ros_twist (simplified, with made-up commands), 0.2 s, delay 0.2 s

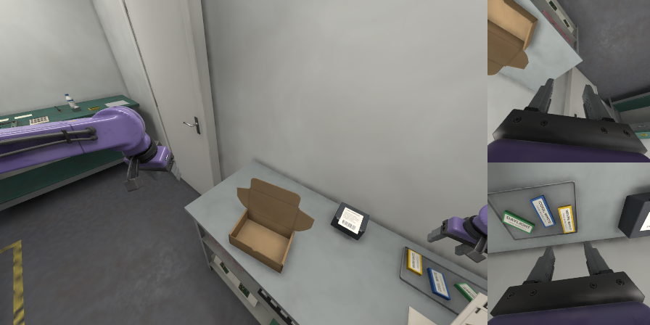R 340 -700 175, 19 -18 -96, 70 71 0, 56. L 532 190 383, 37 -7 -93, 17 98 0, 57. Base. Camera 137 -9 714, 80 -8 -60, -10 -100 0

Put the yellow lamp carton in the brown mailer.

right_twist: {linear: {x: 0.010, y: -0.008, z: -0.141}, angular: {x: 0.00, y: 0.00, z: -0.04}}
right_gripper: {position: 0.054}
left_twist: {linear: {x: 0.000, y: 0.000, z: 0.000}, angular: {x: 0.00, y: 0.00, z: 0.00}}
left_gripper: {position: 0.057}
cmd_vel: {linear: {x: 0.000, y: 0.000}, angular: {z: 0.00}}
